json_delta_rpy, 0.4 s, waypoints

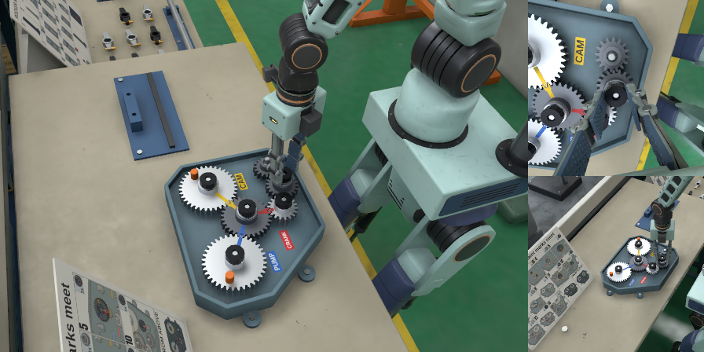R 299 -32 101, 0 0 -100, -91 -41 1, 31. Base. Camera 605 551 828, -27 -60 -75, -94 34 7

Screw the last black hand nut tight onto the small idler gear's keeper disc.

{"arm": {"position": {"x": 0.0, "y": 0.0, "z": 0.2}, "grip": 0.33}}
